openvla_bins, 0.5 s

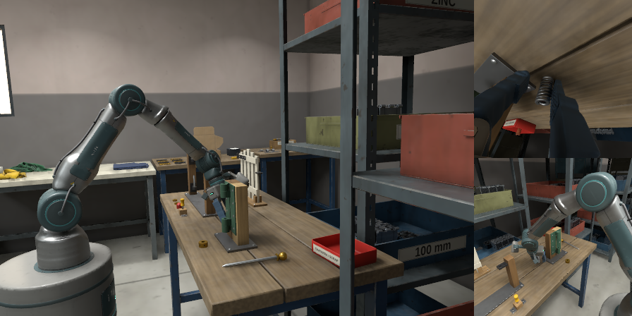R -9 237 1255, 42 90 -13, 53 -12 84, 42. Camera 415, -3 -99 -12

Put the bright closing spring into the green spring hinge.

129 134 127 128 128 128 118
